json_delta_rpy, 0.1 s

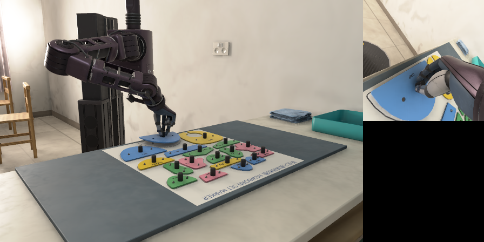R 236 -282 47, 1 -1 -100, 37 93 0, 7, tips 13 30 105, 20 48 105, 5 50 106, -9 34 51, -18 34 46. Base. Camera 474 -1296 333, -16 96 -23, 99 17 0

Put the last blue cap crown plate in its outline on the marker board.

{"arm": {"position": {"x": -1.2, "y": -0.5, "z": -2.1}, "rotation": {"roll": -0.1, "pitch": -0.8, "yaw": 0.2}, "grip": 0.00}}
